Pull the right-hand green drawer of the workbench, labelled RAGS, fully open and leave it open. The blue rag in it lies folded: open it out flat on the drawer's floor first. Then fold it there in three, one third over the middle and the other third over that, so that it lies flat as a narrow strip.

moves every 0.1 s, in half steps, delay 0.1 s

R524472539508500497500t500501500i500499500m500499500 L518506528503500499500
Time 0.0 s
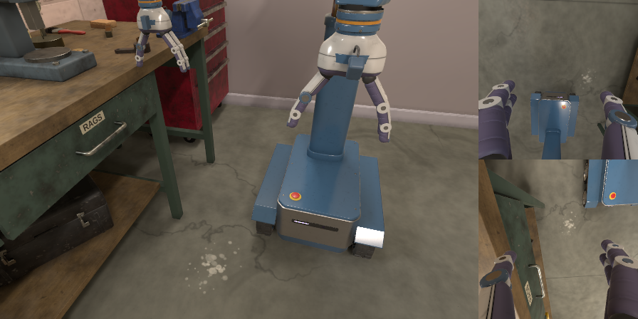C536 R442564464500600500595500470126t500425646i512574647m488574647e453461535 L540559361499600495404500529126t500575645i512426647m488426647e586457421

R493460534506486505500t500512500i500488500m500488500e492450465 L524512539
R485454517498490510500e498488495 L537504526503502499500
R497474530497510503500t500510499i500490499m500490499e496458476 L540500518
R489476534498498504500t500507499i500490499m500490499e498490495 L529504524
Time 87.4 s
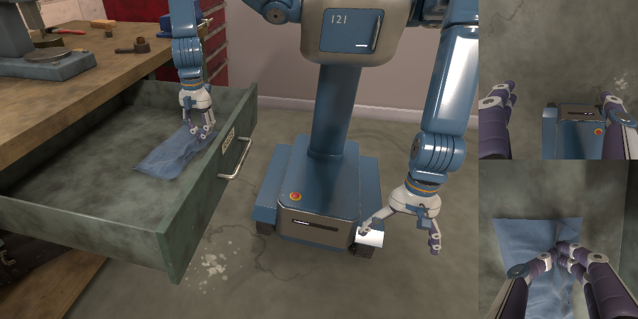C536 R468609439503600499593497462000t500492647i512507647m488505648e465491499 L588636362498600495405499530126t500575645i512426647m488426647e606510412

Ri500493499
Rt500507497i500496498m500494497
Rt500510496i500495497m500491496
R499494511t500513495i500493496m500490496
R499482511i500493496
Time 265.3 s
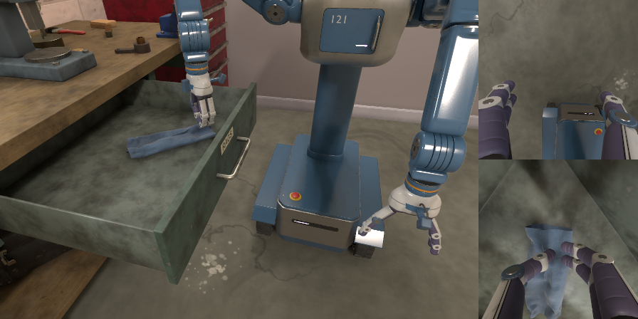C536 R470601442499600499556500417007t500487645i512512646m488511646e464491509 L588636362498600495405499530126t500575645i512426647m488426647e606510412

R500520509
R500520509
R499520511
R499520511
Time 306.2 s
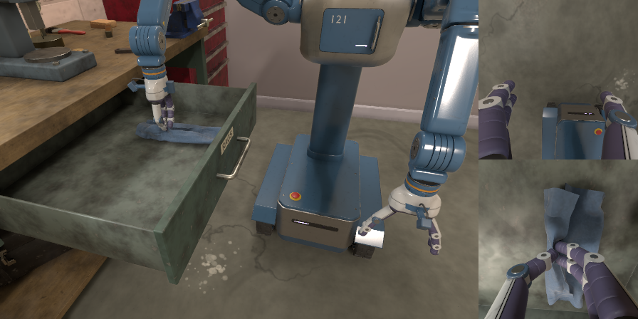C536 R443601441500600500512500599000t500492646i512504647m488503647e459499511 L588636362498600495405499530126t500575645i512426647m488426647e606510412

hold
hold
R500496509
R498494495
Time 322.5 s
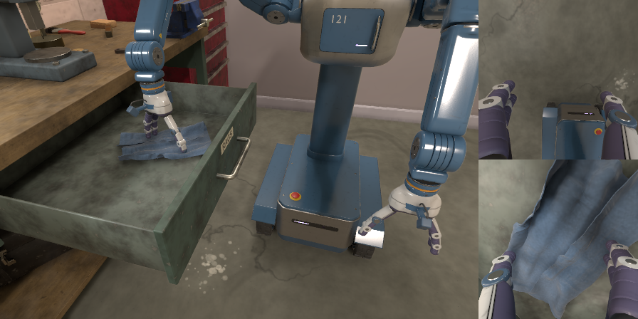C536 R445608431507600494426509566126t500424645i512578645m488577645e462497497 L588636362498600495405499530126t500575645i512426647m488426647e606510412

R510496511492500490500i500493503m500493503
R510498511492500490500i500493503m500494503
R512498512492502490500i500493503m500494503
R512500512493502490500i500493503
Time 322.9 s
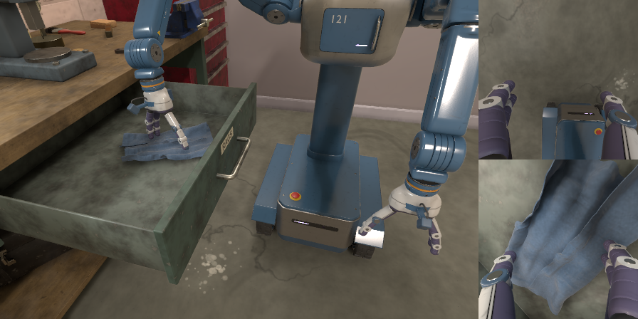C536 R447607431511599490426515566126t500425646i512575646m488575646e461498501 L588636362498600495405499530126t500575645i512426647m488426647e606510412

R512502512495500491500i500493503m500494503
R513504510
R515504511500500496500
R515506511501502498500m500494502
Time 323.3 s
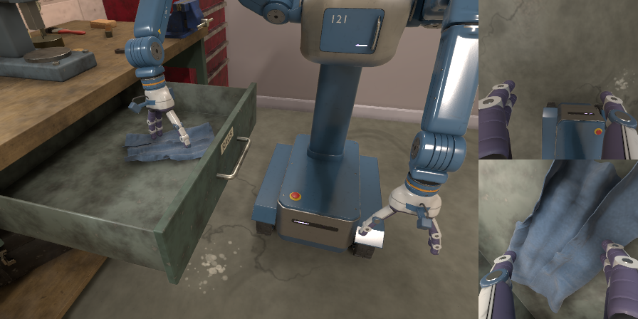C536 R448606431512599489426516565126t500425646i512573647m488574647e461498501 L588636362498600495405499530126t500575645i512426647m488426647e606510412

R515506511501502498500
R514506508502500501500
R514506508504500502500i500496501
R514508508505500503500m500498501
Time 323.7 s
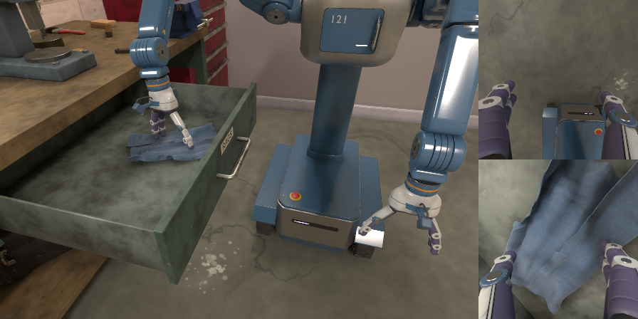C536 R450607430509599491426513566126t500425646i512572647m488572648e462497500 L588636362498600495405499530126t500575645i512426647m488426647e606510412

R514508508505502504500i500498501m500498500
R514506508505502504500m500499500
R514506508505500504500i500499501
R514506508503500503500i500499500
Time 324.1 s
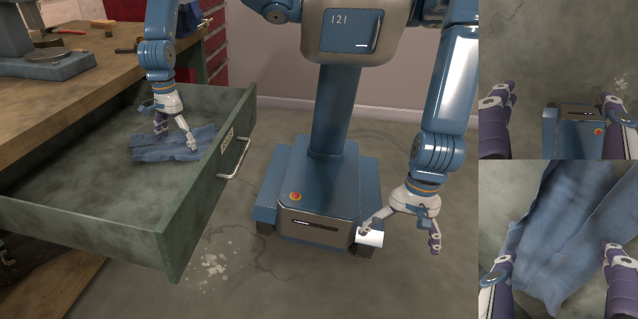C536 R452608430505600496426507567126t500425646i512572647m488571647e464495495 L588636362498600495405499530126t500575645i512426647m488426647e606510412

R514504508503500503500m500501500
R511504509504502502500
R509504509504502502500
R507502508i500499500
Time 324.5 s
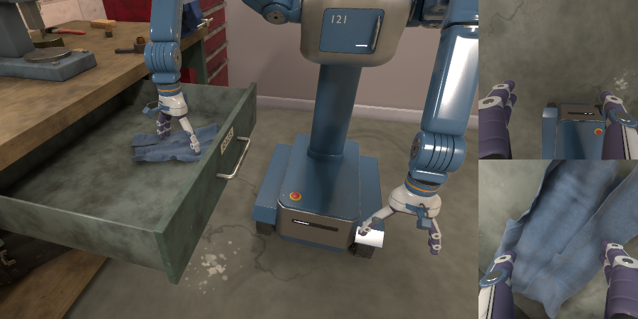C536 R454609430501600498426502567126t500425646i512573647m488574647e467493491 L588636362498600495405499530126t500575645i512426647m488426647e606510412

R505502509500500500500m500499500
hold
hold
R499500513502508501500i500499501
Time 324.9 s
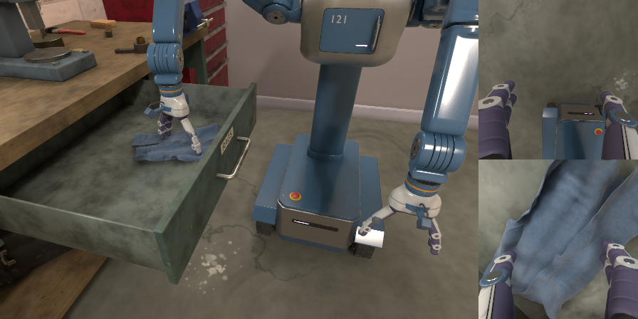C536 R455609430500600499425501567126t500425646i512573646m488574646e468492490 L588636362498600495405499530126t500575645i512426647m488426647e606510412

R497502521502518501500
R495500526502526501500
R493500530501530498500
R493500530501532498500
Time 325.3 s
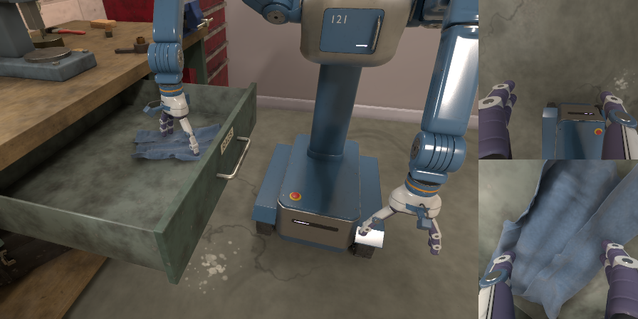C536 R454610433500600500437500578126t500424645i512574647m488573647e466493493 L588636362498600495405499530126t500575645i512426647m488426647e606510412

R493500530500532500500t500501500i500499500
R495500526500528500500
R495500524501522498500t500502500m500500501
R498500519501512498500m500501500
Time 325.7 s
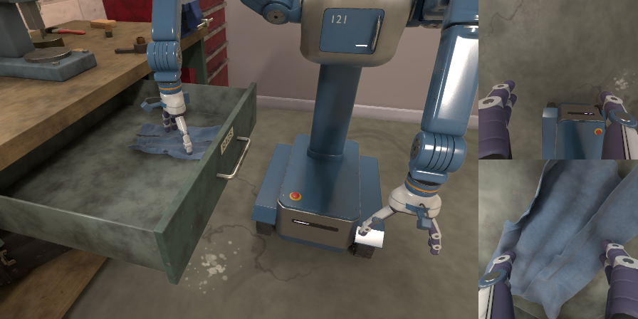C536 R452610436500600500451499587126t500424645i512573647m488573647e464495497 L588636362498600495405499530126t500575645i512426647m488426647e606510412

Rt500501501
Ri500500501m500499500
hold
hold
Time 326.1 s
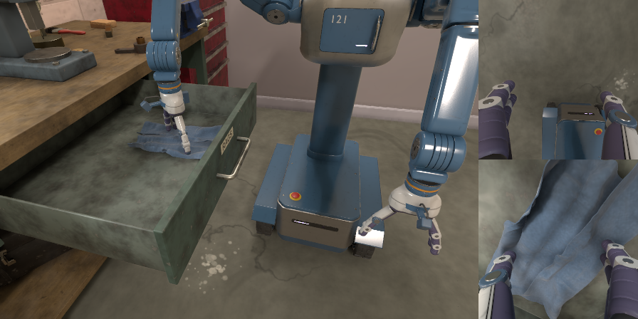C536 R452610437500600501454500589126t500425645i512574647m488574647e463495499 L588636362498600495405499530126t500575645i512426647m488426647e606510412

R500498509i500499500
R500482509
R499464511500502500500i500498500
R501450512500510500500i500499500
R502446510500518500500i500501500
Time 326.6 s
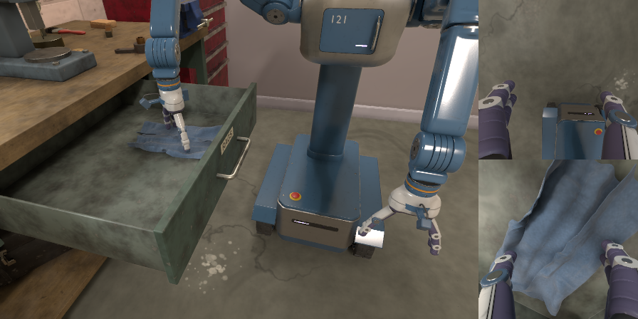C536 R452605437500600500455500590126t500425646i512573647m488574647e463494503 L588636362498600496405499530126t500575645i512426647m488426647e606510412

R503450508500528500500t500499500
R501456507500534500500
R503462508500538500500
R503464508503538499500
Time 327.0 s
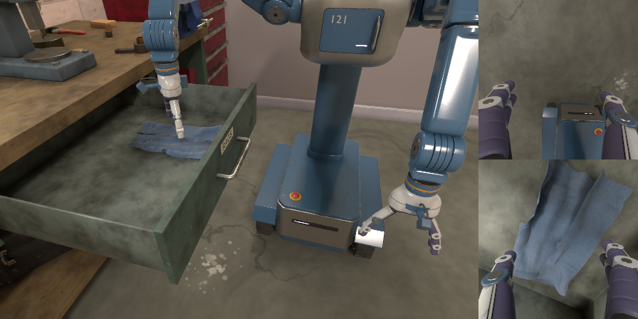C536 R453596436500600500474500597126t500424646i512574647m488574647e464491507 L588636362498600495405499530126t500575645i512426647m488426647e606510412

R503466508503538499500
R502466505500538500500
R502466505500538500500
R503466508500538500500
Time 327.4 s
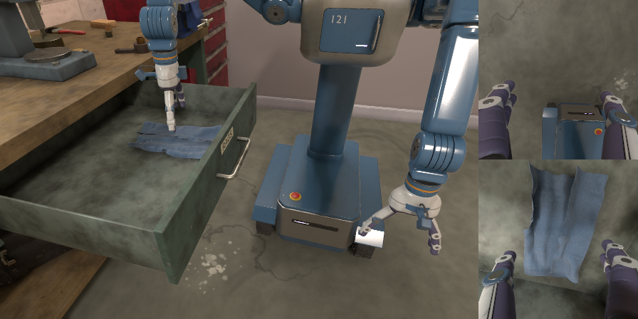C536 R453590436500600500498500600126t500424646i512574647m488574647e465489508 L588636362498600496405499530126t500575645i512426647m488426647e606510412

R503468508500534500500
R503476508500526500500
R500486509501514498500
R500494509
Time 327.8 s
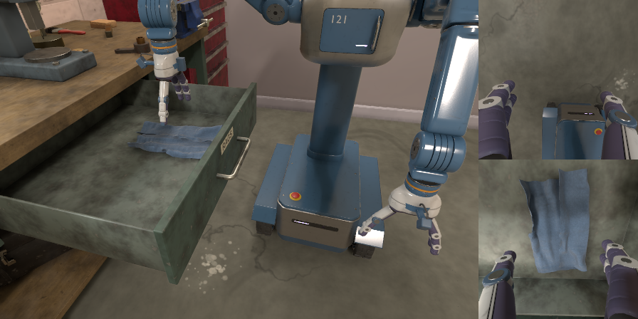C536 R453584435500600500522500598126t500424646i512574647m488574647e467486510 L588636362498600495405499530126t500575645i512426647m488426647e606510412

hold
hold
R499506502t500512500i500488500m500488500
R498514495
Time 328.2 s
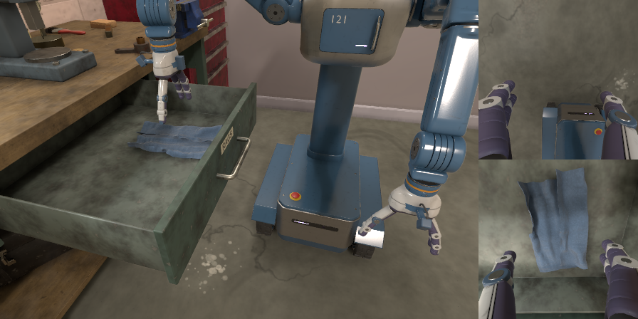C536 R453584435501600500524500597126t500424646i512574647m488574647e467486510 L588636362498600495405499530126t500575645i512426647m488426647e606510412

R495520491499498502500t500509499i500490499m500489499
R495520491t500507499i500491499m500490499
R496522489498498499500t500507500i500490500m500489500
R496524485498496499500t500506500i500489500m500488500
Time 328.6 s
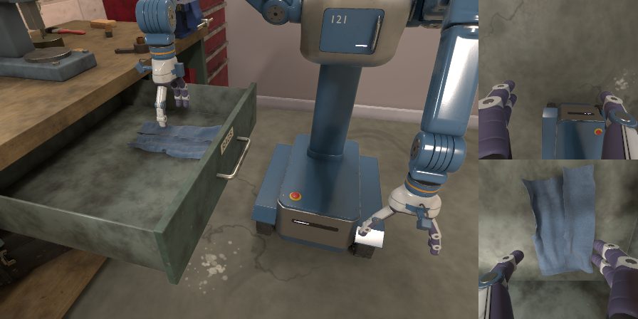C536 R453588432500600500523500597101t500439646i512558647m488556646e469486502 L588636362498600495405499530126t500575645i512426647m488426647e606510412

R493530481t500506499i500489500m500489500
R494530480499496502500t500507499i500496500m500495500
R494528480t500508500i500496500m500496500
R495526482497498501500t500509500i500496500m500498500
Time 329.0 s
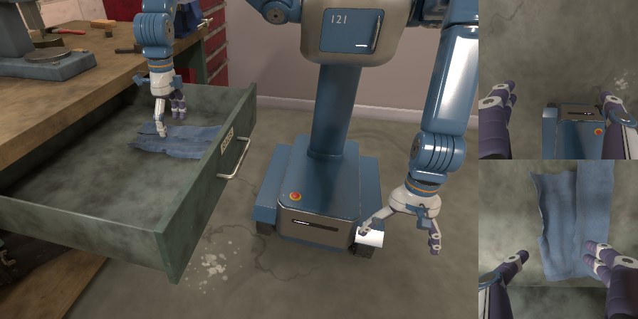C536 R451594426500600499520501598082t500448645i512548647m488546646e471487492 L588636362498600495405499530126t500575645i512426647m488426647e606510412

R497522488498498499500t500505501i500492500m500492500
R497518492498498499500t500501500i500498500m500499500
R497514492498498499500i500499500
R496514494499498502500t500512499i500491499m500493499
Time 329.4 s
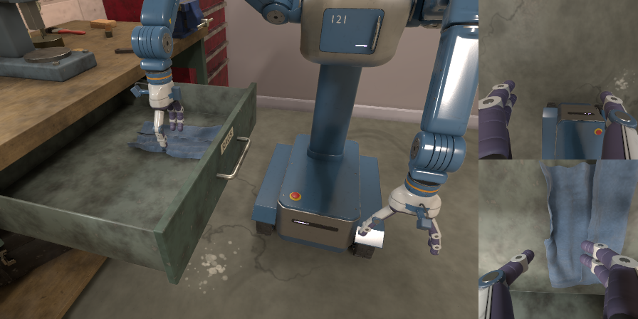C536 R450599423500600499518501598071t500453646i512542647m488541647e472489487 L588636362498600495405499530126t500575645i512426647m488426647e606510412

R498520499t500502500i500501500m500502500
R500524504
R499524506
R499524506
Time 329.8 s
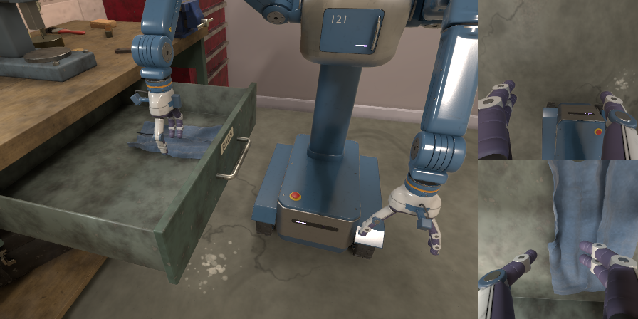C536 R450603421500600498517502599068t500457646i512541647m488542646e472491483 L588636362498600495405499530126t500575645i512426647m488426647e606510412

R501524507
R501522507
R500512509
hold
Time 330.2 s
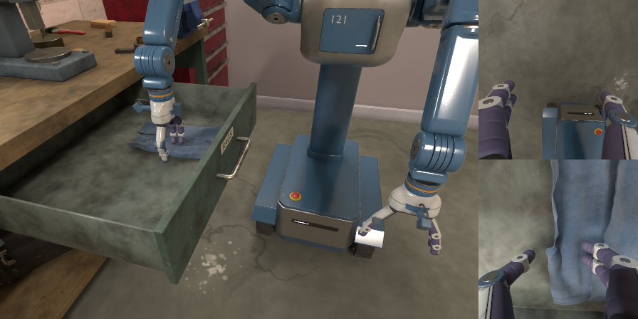C536 R450609421500600498517502599071t500455646i512543647m488544647e472493480 L588636362498600495405499530126t500575645i512426647m488426647e606510412

hold
R503500528500502500500
R508500550500506500500i500501500
R512500565498508499500
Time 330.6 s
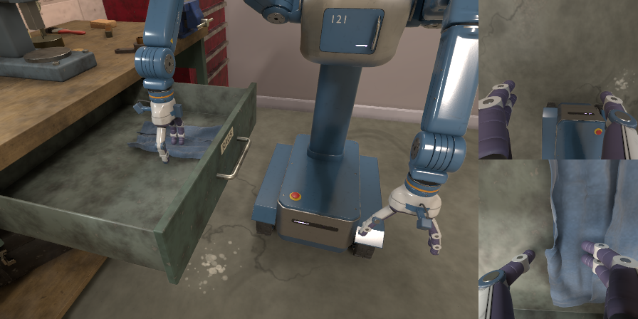C536 R450609422500600499517502598071t500455646i512543647m488544646e471493481 L588636362498600496405499530126t500575645i512426647m488426647e606510412

R510500569500508500500i500502500
R512500569501506498500
R513500568501506498500
R512500569500508500500i500502501
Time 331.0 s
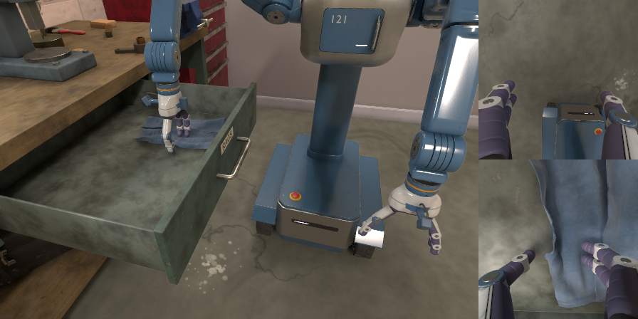C536 R453609435500600498522502597071t500455646i512543646m488544646e463496500 L588636362498600496405499530126t500575645i512426647m488426647e606510412

R510500569502508501500i500503501
R509500561503506499500
R508500550
R504500535
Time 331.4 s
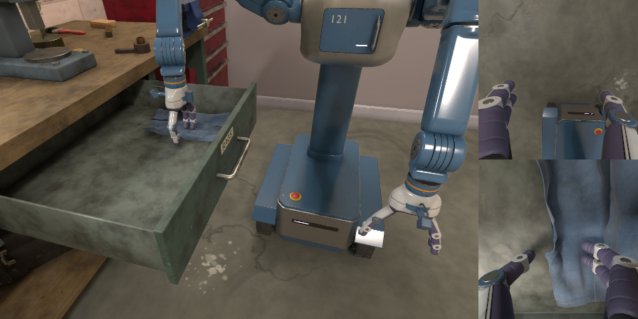C536 R455609445500600498527502596071t500455646i512544647m488544646e456505517 L588636362498600495405499530126t500575645i512426647m488426647e606510412

R503500523500502500500
hold
hold
R500484515t500505500i500495500m500494500
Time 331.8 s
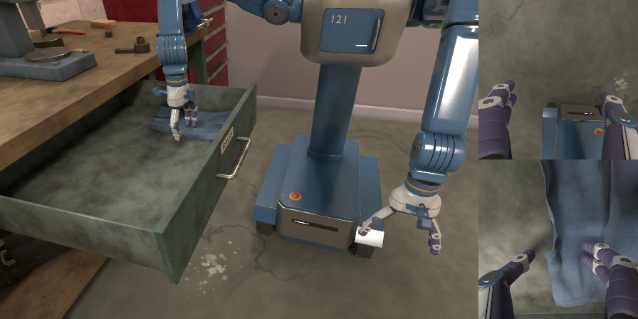C536 R455609446500600499527501596071t500455646i512544647m488544646e456507519 L588636362498600495405499530126t500575645i512426647m488426647e606510412

R500466515t500511500i500488500m500488500
R500454515501500498500t500512500m500488500
R499450517503500499500t500512500i500488500m500488500
R497450516505500498500t500512500i500488500m500488500
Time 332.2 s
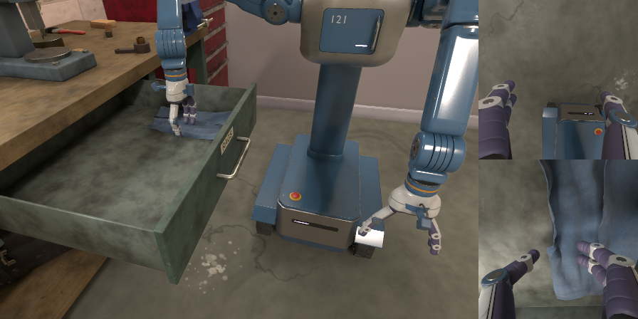C536 R455603446500600499527501596050t500466646i512534647m488533647e456507523 L588636362498600495405499530126t500575645i512426647m488426647e606510412

R496450518508500497500t500511500i500488500m500488500
R492450516511500496500t500509498i500493499m500494499
R495456515511500496500t500504500i500496500m500496500
R498472514t500510497i500493498m500493498
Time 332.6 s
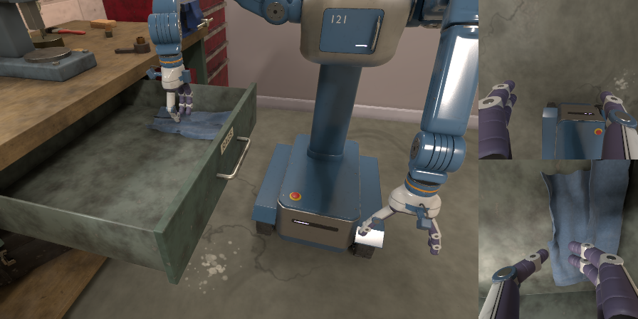C536 R454595447502600504527496596027t500477646i512522647m488522646e458502522 L588636362498600495405499530126t500575645i512426647m488426647e606510412

Rt500518493i500486496m500486496
Rt500498501i500500501m500500501
Rm500505502
R499500513t500491504i500505502m500505502
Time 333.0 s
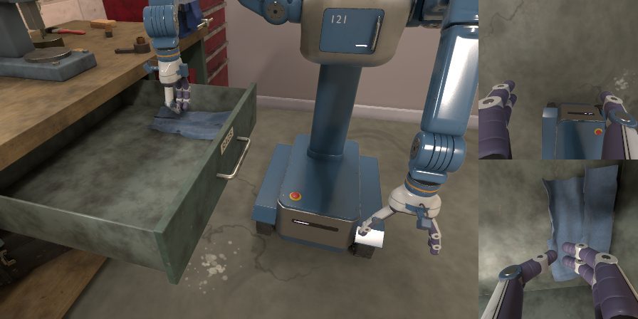C536 R454591447502600506527493596012t500486643i512515645m488515645e459499521 L588636362498600495405499530126t500575645i512426647m488426647e606510412

R490516513
R483534514497500501500
R475550515
R474554514496502500500
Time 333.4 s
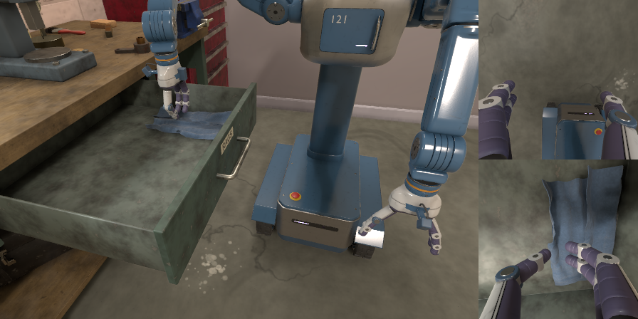C536 R452595447502600506527494596021t500480646i512518647m488518646e458501520 L588636362498600495405499530126t500575645i512426647m488426647e606510412

R481548513
R492536514497500501500
R500528513
R502522514
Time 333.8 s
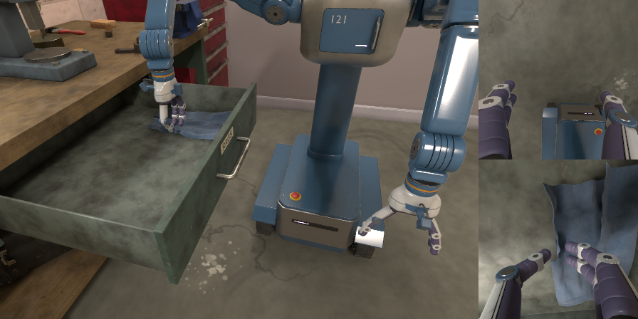C536 R448606447502600503527496596021t500480646i512518647m488518646e456505517 L588636362498600495405499530126t500575645i512426647m488426647e606510412

R502512514
hold
hold
Rt500505500i500495500m500496500
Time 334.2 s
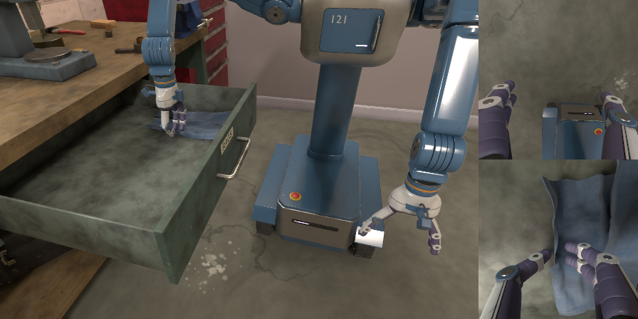C536 R448609447501600503527497596020t500481646i512518647m488518646e456506516 L588636362498600495405499530126t500575645i512426647m488426647e606510412

hold
Rt500505500i500495500m500496500
Rt500505500i500495500m500496500
Rt500505500i500495500m500496500
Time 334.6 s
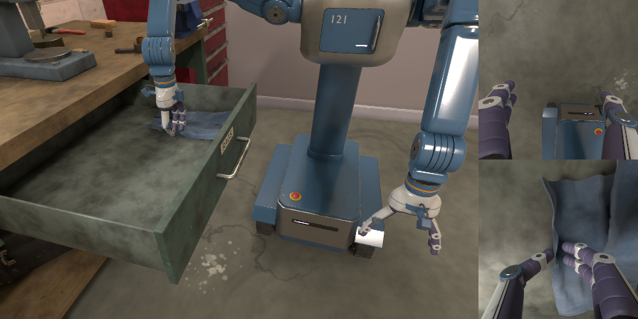C536 R448609447501600503527497596010t500487646i512513647m488514646e456506516 L588636362498600495405499530126t500575645i512426647m488426647e606510412

Rt500505500i500495500m500495500
Rt500505500i500495500m500495500
Rt500505500i500495500m500495500
Rt500505500i500494500m500495500
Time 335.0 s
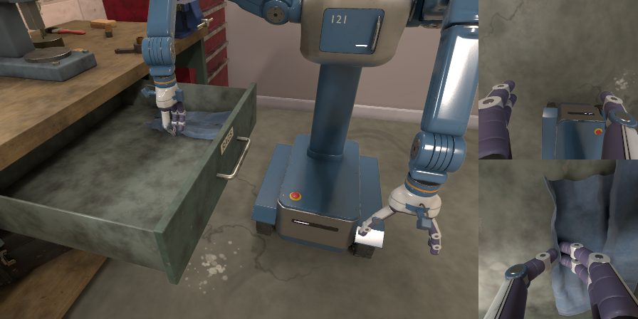C536 R448609447501600503527497596000t500492646i512508647m488509647e456506516 L588636362498600495405499530126t500575645i512426647m488426647e606510412

Rt500506500i500494500m500495500
R500498513t500506499i500493499m500495500
Rt500502499i500497499m500494500
Rt500506497i500494497m500496498
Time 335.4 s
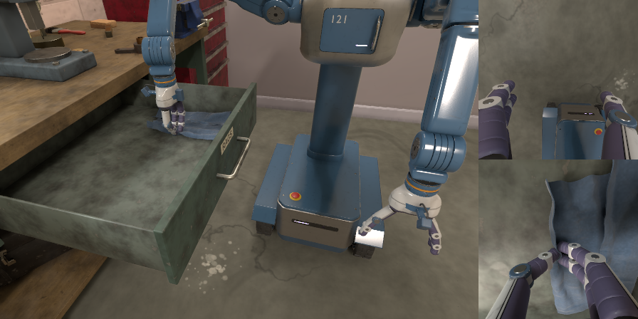C536 R448609447501600503527497596000t500493647i512506648m488506648e456505516 L588636362498600495405499530126t500575645i512426647m488426647e606510412

R500500513500500500500t500511495i500491496m500493496
Rt500515493i500488495m500491495
Rt500515493i500487494m500490495
hold
R502496514i500487495
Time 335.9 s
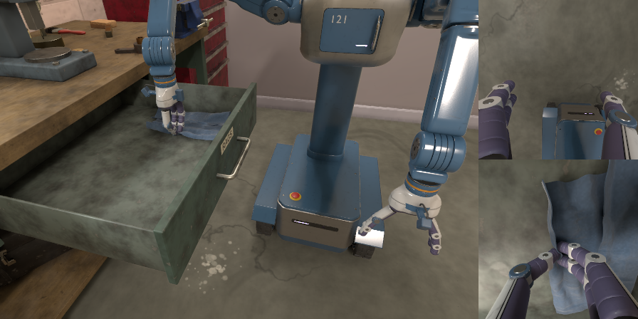C536 R448609447501600503527497596000t500494646i512506648m488505647e456505516 L588636362498600495405499530126t500575645i512426647m488426647e606510412

R503484517503500499500
R502470519505500498500
R504460524508502497500
R505456527511502496500
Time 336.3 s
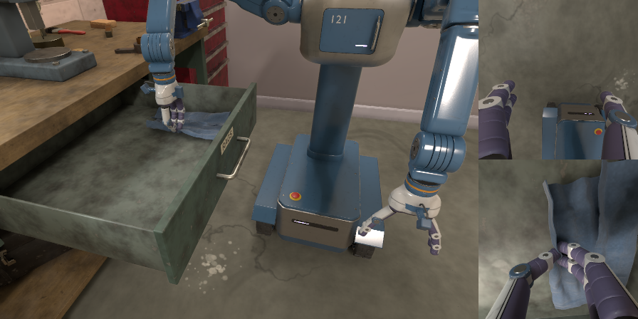C536 R448606448501600505527495596000t500494646i512505648m488505647e456505517 L588636362498600495405499530126t500575645i512426647m488426647e606510412

R507454532516500494500
R507456536521500492500
R509458542526500492500
R511462547528500493500
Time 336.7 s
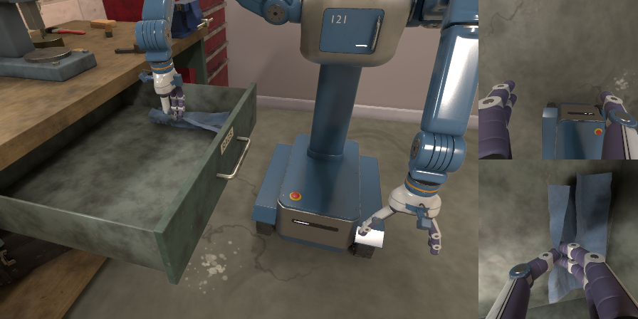C536 R449597452505598516527483595000t500494646i512505648m488505647e458501517 L588636362498600495405499530126t500575645i512426647m488426647e606510412

R513470554528500493500
R512480556526500492500
R512486556523500493500
R512490552520502494500
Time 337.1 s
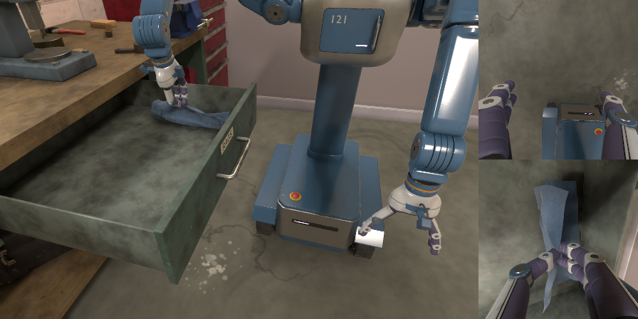C536 R452592461510594534525465590000t500494646i512505648m488505647e459498515 L588636362498600495405499530126t500575645i512426647m488426647e606510412

R507494536512502497500
hold
R500496513503500499500
hold
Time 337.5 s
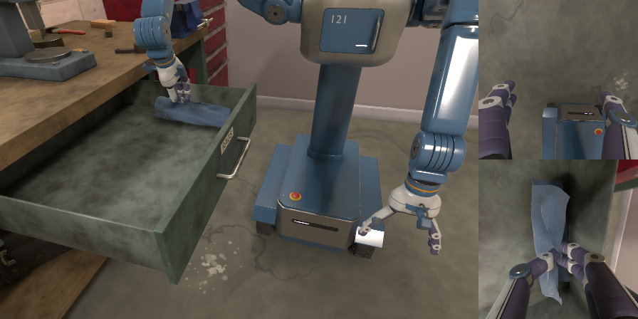C536 R453592465512591541525458587000t500494646i512505648m488505647e459499515 L588636362498600495405499530126t500575645i512426647m488426647e606510412

hold
hold
hold
hold
